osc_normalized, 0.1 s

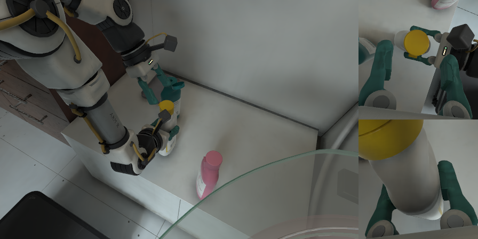R 532 -208 138, 89 3 -46, 3 -100 -1, 44. L 533 -187 276, 3 -51 -86, -100 -7 0, 58. Camera 215 -397 639, 56 26 -78, 47 -88 4

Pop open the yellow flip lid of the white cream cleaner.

[0.000, 0.000, 0.000, 0.000, 0.000, 0.000, 0.04, -0.001, -0.019, -0.055, 0.000, 0.000, 0.000, -0.60]
